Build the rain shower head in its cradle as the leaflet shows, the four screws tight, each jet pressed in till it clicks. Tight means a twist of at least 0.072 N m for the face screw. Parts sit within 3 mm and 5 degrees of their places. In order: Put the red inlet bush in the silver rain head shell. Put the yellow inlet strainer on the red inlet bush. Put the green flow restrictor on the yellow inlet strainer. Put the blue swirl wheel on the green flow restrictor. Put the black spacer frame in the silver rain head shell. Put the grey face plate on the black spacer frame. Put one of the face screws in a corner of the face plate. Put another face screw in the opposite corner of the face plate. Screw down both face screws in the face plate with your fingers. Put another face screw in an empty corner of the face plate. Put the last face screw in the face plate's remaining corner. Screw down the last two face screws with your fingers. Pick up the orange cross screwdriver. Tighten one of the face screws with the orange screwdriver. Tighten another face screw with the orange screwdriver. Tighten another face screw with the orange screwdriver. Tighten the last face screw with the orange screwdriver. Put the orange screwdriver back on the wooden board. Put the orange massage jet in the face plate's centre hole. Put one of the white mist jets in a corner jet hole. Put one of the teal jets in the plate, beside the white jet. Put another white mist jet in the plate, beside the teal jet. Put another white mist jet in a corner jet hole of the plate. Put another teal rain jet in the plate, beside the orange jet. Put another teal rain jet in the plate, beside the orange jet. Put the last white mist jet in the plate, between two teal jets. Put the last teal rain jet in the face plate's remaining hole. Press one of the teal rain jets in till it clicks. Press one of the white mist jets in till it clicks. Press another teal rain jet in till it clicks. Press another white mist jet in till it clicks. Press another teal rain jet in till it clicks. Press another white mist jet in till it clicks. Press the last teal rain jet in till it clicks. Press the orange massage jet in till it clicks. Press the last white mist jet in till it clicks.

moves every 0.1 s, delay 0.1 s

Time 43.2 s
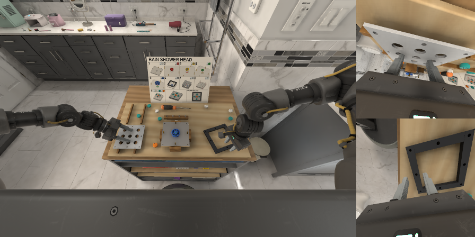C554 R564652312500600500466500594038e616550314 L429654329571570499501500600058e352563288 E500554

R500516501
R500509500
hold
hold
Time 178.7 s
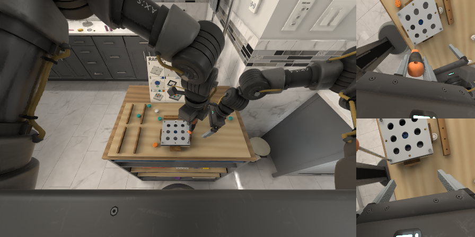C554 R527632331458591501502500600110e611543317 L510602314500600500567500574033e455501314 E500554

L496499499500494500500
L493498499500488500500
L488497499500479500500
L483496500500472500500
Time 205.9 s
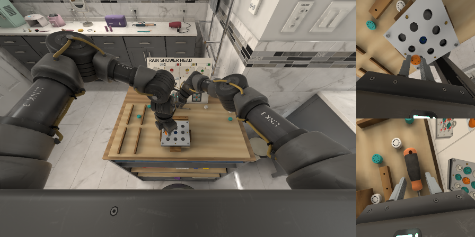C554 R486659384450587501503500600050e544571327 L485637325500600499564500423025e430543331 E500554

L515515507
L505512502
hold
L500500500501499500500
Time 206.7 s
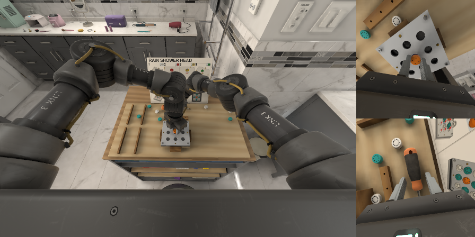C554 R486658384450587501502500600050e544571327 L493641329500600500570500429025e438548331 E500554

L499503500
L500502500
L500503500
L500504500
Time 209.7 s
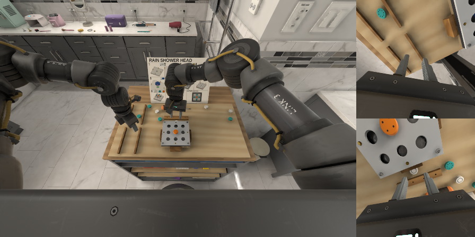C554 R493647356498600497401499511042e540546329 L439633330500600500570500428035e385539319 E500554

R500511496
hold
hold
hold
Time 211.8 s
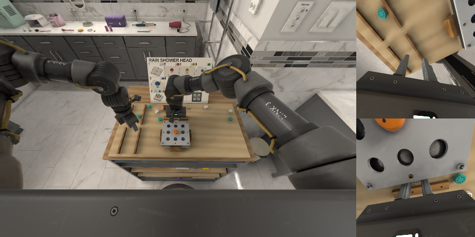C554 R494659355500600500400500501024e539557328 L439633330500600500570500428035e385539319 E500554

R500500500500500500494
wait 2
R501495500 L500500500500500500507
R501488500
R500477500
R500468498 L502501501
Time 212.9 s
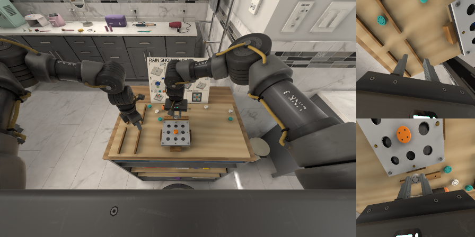C554 R494639352500600500400500507024e544544330 L443636335500600499570499428042e389540321 E500554

R509494470499519500500 L534520537
R509498470499519500500 L533520537
R508499470500519500500 L533520536
R507499469500520500500 L532519535
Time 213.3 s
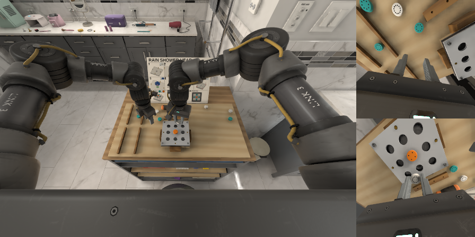C554 R498637340500600500406500533024e551541330 L457644350500600499570499428042e404547327 E500554

R508499470500520500500 L526515529
R508500470500519500500e509502501 L519511521
R508500470499519500500e505494500 L509506511
R507502471499518500500e500493499 L503502504
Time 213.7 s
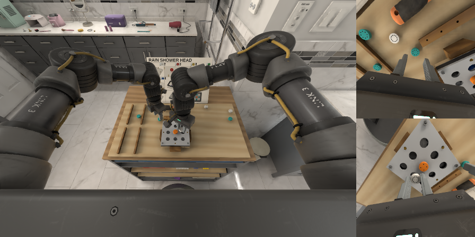C554 R501637327499600501418499558024e556543331 L466650360500600499570500428042e420552331 E500554

R505509478500514500500
R503516485500509500500
R502513494 L500500500
hold
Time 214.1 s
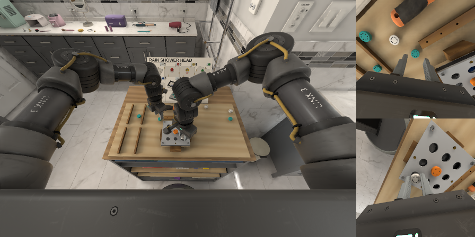C554 R503641319500600500430499571024e557543331 L467650361500600500570500428042e422553331 E500554

hold
hold
hold
hold
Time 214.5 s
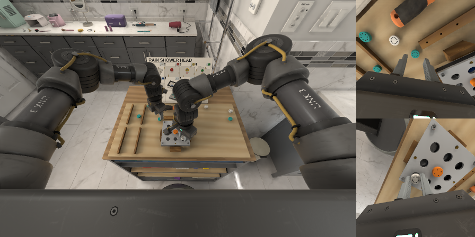C554 R503641319499600500430499571024e556545331 L467650361500600500570500428042e421553331 E500554

R500501500 L500510501e504504501
R500502499 L500519502e506509500
R500503499500500499500 L500522502
R500503500 L500518502
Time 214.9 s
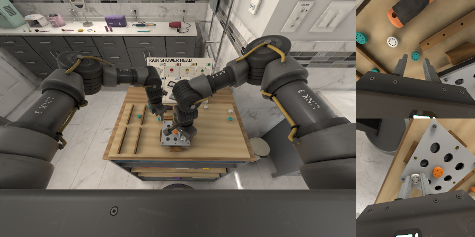C554 R503642319500600500430500571024e556545331 L466655361500600499570500428042e422555331 E500554

R500503500 L500511500
R500504500
hold
hold
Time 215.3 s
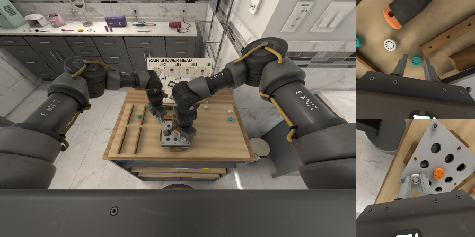C554 R503644319500600500430500571024e555546331 L467659361500600500570500428042e424559331 E500554

hold
R500500500500500500511 L500500500500500500478
hold
hold
hold
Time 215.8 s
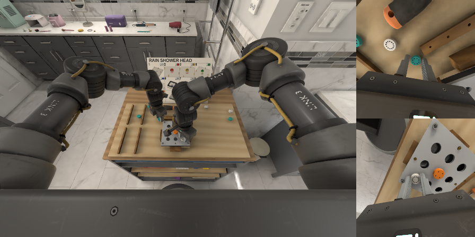C554 R503644319500600500430500571027e555547331 L467659361500600500570500428026e424559331 E500554

hold
L500499500500500500494
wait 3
R504490506500500500506 L501487498
R510481515 L503473495
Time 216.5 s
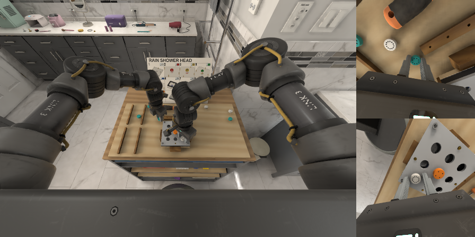C554 R503644319500600500430500571035e555547331 L467659361500600500570500428025e424558331 E500554

R519484530 L507460489
R526495541 L511456482
R530501548 L516461474
R531503550e524497498 L521471467e504479500
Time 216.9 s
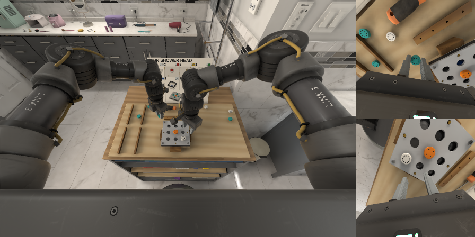C554 R511639333500600500430500571041e564542331 L470643356500600500570500428025e421550331 E500554

R530505549e519498498 L525485460e511482501
R530506548500500500500 L527494456e518486501
R530509547 L529498453e522494501
R529512547 L529499454e524499501
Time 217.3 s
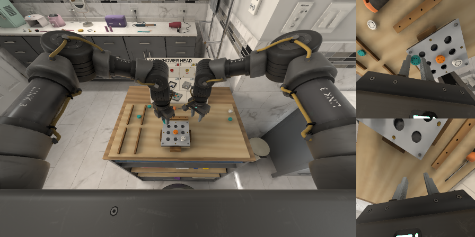C554 R524641353500600499430501571041e572543330 L480637340500600500570500428025e425543331 E500554

R530514548 L528500455e528502500
R530513549 L526502458
R529513547 L519510469
R527512546 L511515482
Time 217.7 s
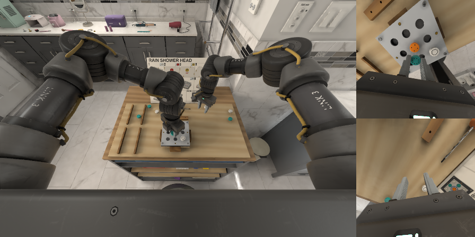C554 R536646372500600499430501571041e571547331 L491637322500600500570500428025e435542331 E500554

R522511539 L504513493
R516508528
R508504515
hold
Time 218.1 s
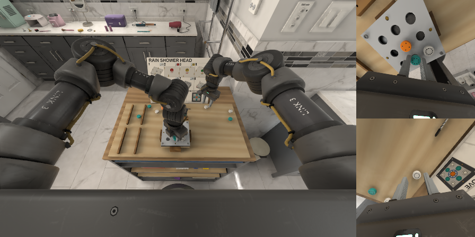C554 R545650387500600499430501571041e563555331 L493641319500600500570500428025e440547331 E500554

hold
hold
hold
R501510501 L499501501
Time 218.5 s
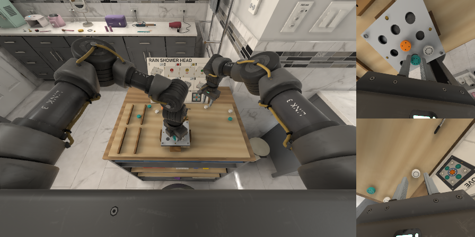C554 R545650387500600500430500571041e561556331 L493641319500600500570500428025e439547331 E500554

R502519501 L499502501
R501523500 L499503501
R500518500
R500511500 L500502500
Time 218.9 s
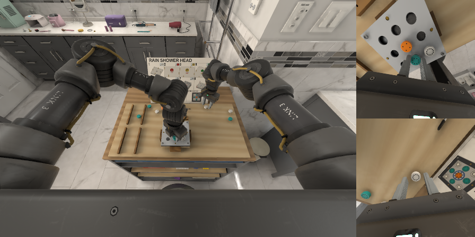C554 R546657387500600500430500571041e559561331 L493642319500600500570500428025e439547331 E500554

R500504500 L500503499
L500503499
L500503500
hold
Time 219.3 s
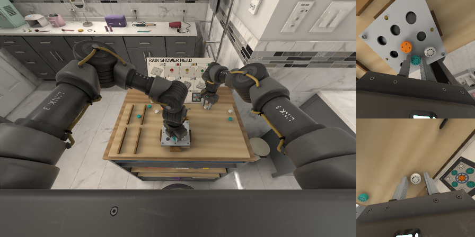C554 R546659388500600500430500571041e557564330 L493643319500600500570500428025e439548331 E500554

hold
hold
R500500500500500500478 L500500500501499500510
hold
L500500500500500500500
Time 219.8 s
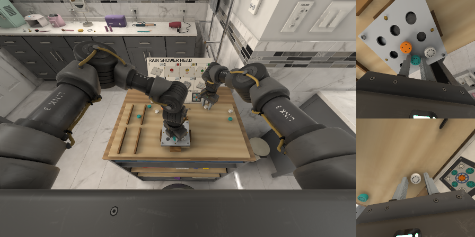C554 R546659388500600500430500571041e557564330 L493644319500600500570500429025e439549331 E500554

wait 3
R500500500500500500494
hold
hold
R496489495 L496489506500500500507
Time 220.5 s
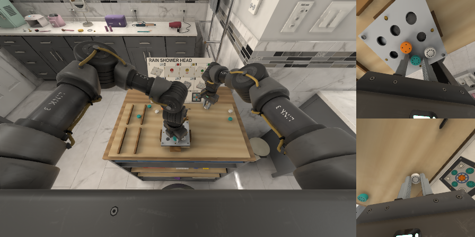C554 R546659388500600500430500571024e557564330 L493644319500600500570500429035e439549331 E500554

R491478489 L491480515
R481474478 L483484529
R471479467 L476495540e474491500
R465481463 L472500548e476493499
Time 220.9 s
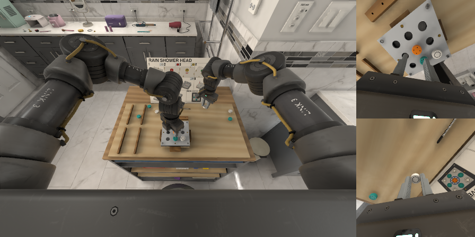C554 R540651381500600500430500571024e563556331 L488638328500600500570500429042e434544331 E500554

R464482462 L471501550
R464482461 L471502551
R465482461 L471504549
R464484461 L472508548
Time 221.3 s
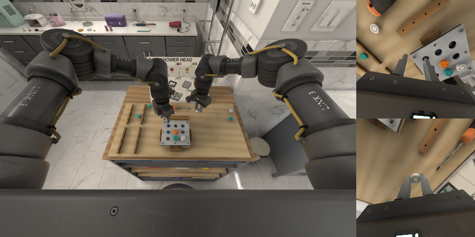C554 R526643366500600500430500571024e569547331 L476638348500600499570499429042e425542331 E500554

R464485461 L473513548
R464488461 L474518546e506512501
R463491460 L475522544
R464495460e473490499 L480519536
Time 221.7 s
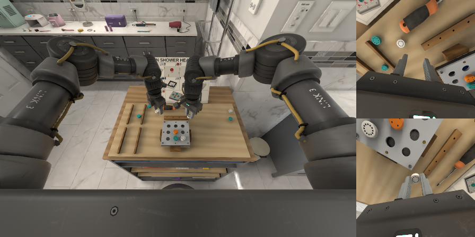C554 R511638350500600500430500571024e564545331 L465645368500600499570499429042e424547331 E500554

R463498459 L486516525
R463498459500500500500 L493508514
R462499458
R464500460
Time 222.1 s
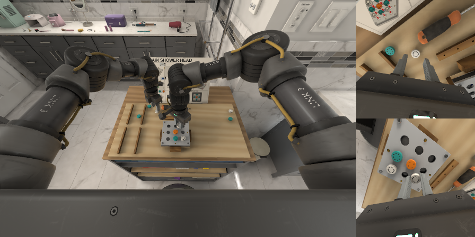C554 R496637333500600500430500571024e553542330 L460650377500600500570499429042e428552331 E500554

R466502462
R476509473
R486516485
R495513495
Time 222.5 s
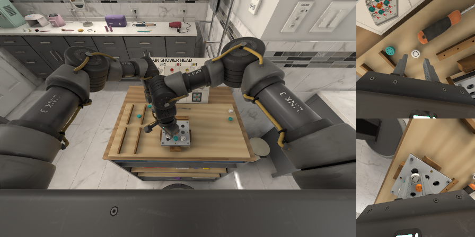C554 R484639320501600500430500571024e539545329 L460650377500600500570500429042e429552332 E500554

hold
hold
hold
hold
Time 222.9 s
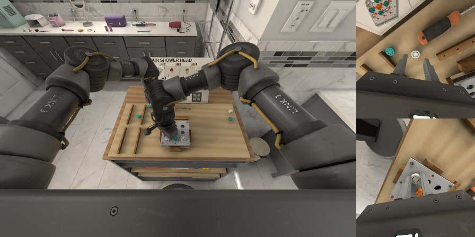C554 R483642319500600500430500571024e537548328 L460650377500600500570500429042e428552331 E500554

R500501500 L500510501
R501502499 L501519502
R501502499 L502522501
R501502500 L501519500
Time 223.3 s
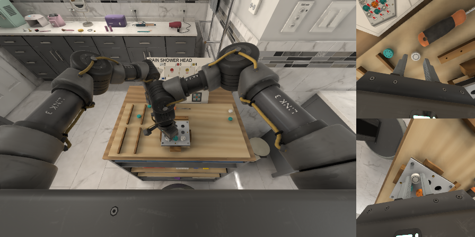C554 R483642319500600500430500571024e538548328 L460655377500600500570500429042e430555331 E500554

R500503500 L500511500
R499504500
R499503499
hold
